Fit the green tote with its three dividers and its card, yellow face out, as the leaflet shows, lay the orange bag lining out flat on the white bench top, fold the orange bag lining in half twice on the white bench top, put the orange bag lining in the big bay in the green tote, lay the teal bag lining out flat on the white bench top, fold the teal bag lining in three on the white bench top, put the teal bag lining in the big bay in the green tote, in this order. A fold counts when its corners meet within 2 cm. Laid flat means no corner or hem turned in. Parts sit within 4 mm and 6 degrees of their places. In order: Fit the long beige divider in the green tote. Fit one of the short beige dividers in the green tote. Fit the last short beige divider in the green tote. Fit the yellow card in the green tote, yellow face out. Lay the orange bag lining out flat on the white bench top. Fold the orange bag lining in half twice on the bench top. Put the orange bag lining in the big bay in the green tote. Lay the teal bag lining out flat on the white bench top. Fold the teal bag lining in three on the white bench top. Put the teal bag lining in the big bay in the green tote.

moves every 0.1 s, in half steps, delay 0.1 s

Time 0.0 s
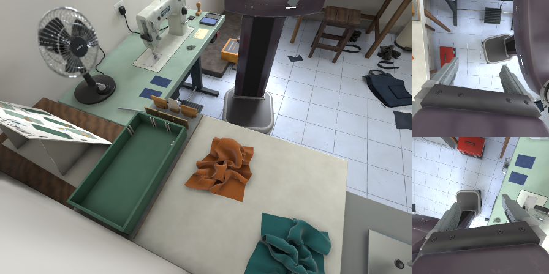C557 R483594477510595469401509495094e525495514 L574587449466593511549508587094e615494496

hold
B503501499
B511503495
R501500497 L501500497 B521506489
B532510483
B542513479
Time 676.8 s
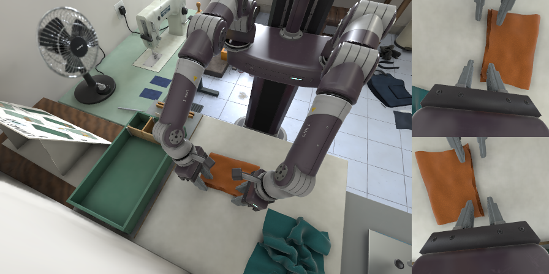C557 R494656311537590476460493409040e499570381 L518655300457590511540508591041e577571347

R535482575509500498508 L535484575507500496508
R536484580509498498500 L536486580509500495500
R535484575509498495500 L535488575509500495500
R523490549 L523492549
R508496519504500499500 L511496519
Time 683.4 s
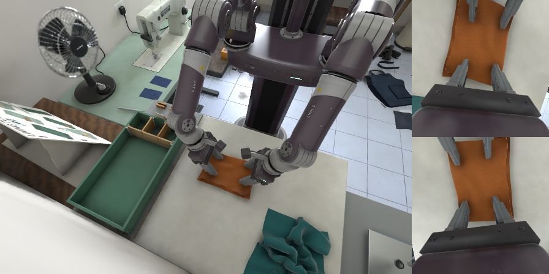C557 R502661326541590484466499406054e501566384 L526661317458590515534500594053e579564353

R502464490498500494500 L495466491
R503468476495502488478 L492472478500502503506
R502480462493504482500 L485484463502504506500
R500486450492504478485 L480494451504506507506
R501488445491506474500 L476496447504506507500
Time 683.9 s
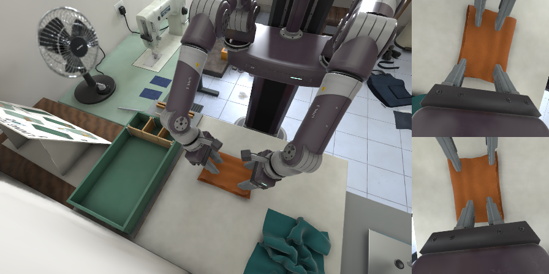C557 R502655318551584479464499407015e498569382 L523655310456588517537500593068e579567349

R503488445490506472486 L476496447502504509506
R506490448488506473500 L479498450502504509500
R511494451489506475500 L481500456502504509500
R522502455489504478500 L488506473
R534508456487502482500 L497512490
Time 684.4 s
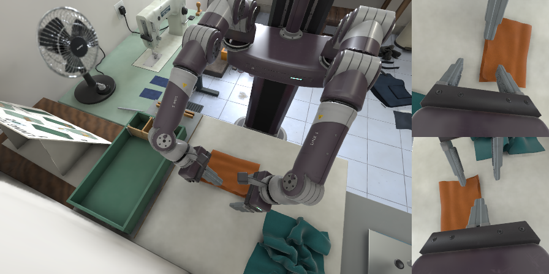C557 R504653304567568471460500408000e494584376 L517656298452585522541500591074e578581341

R542512460487500485500 L499514498
R543514464488500486500 L501514502
R536514475492500491500 L501514502
R525512487496502495500 L503516503
R520508493 L503516503
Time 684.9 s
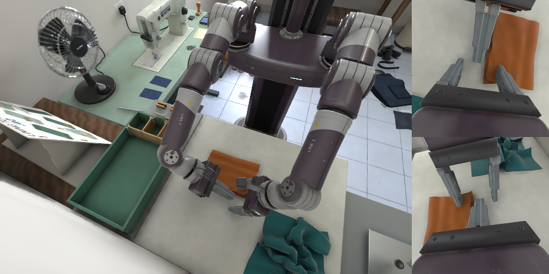C557 R513657296573559466460498408000e497595373 L517660297451585521541501591074e577584340

R519508495 L501512504498500501500
R513504497 L501508504
hold
hold
hold
hold
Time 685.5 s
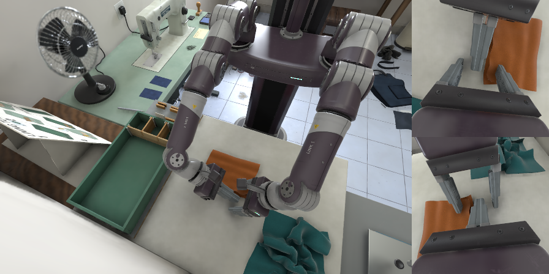C557 R516658294573559466459497409000e498596372 L517661297451584521541501591074e577585340

R507506505
R511512507
R508514506
R504512505
R504510505
